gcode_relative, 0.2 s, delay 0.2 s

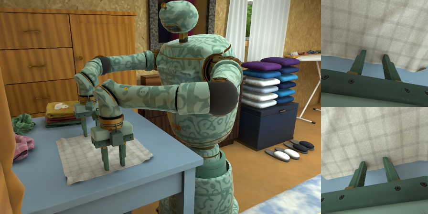R 557 -10 834, 0 0 -100, 100 1 0, 39. L 559 263 834, 0 1 -100, -100 -1 0, 39. Base. Camera 748 876 1204, -47 -83 -30, -87 50 -1

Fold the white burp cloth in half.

T1 G91 G1 X-0.1 Y0.0 Z-1.0 A0.0 B0.0 C0.0 S33.9
T2 G91 G1 X0.0 Y-0.1 Z0.9 A0.0 B0.0 C0.0 S33.7
